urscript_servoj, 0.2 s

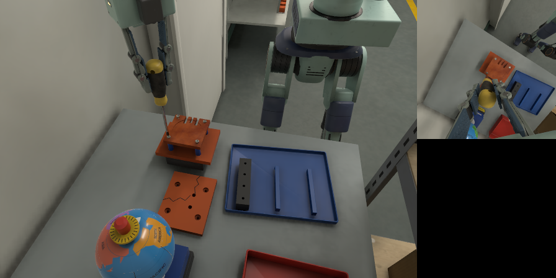R joints 50 42 12 65 -8 73 101, 475 -419 269, 0 -1 -100, -65 76 -1, 32. Torso joints 396. Base. Camera 902 -241 589, -65 -12 -75, -14 99 -3
servoj([0.8682, 0.7333, 0.2058, 1.1372, -0.1450, 1.2785, 1.7633])
rq_move(197)
set_torso([0.396])
set_base([0.000, 0.000, 0.0000])

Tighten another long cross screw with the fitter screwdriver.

servoj([0.9278, 0.7517, 0.3230, 1.1309, -0.2359, 1.2838, 1.3345])
rq_move(212)
set_torso([0.397])
